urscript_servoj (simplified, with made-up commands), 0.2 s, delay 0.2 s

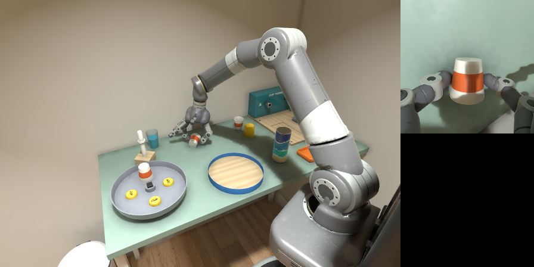R joints 17 36 11 88 -14 60 -53, 690 -62 32, 11 13 -99, 88 46 16, 48, tips 0 -37 176, 30 115 166, 0 34 178, -30 116 164. Torso joints 629. Base. Camera 3 535 614, 63 -58 -52, -70 -71 -5
servoj([0.3010, 0.6238, 0.1985, 1.5365, -0.2483, 1.0482, -0.9318])
rq_move(175)
set_thumb([0.000, -0.037, 0.176])
set_index([0.030, 0.115, 0.166])
set_middle([0.000, 0.034, 0.178])
set_ring([-0.030, 0.116, 0.164])
set_torso([0.629])
set_base([0.000, 0.000, 0.0000])

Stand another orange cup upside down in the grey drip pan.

servoj([0.0446, 0.5167, 0.0324, 1.7363, -0.5024, 0.7464, -0.4504])
rq_move(156)
set_thumb([0.000, -0.043, 0.176])
set_index([0.030, 0.123, 0.158])
set_middle([0.000, 0.040, 0.178])
set_ring([-0.030, 0.123, 0.158])
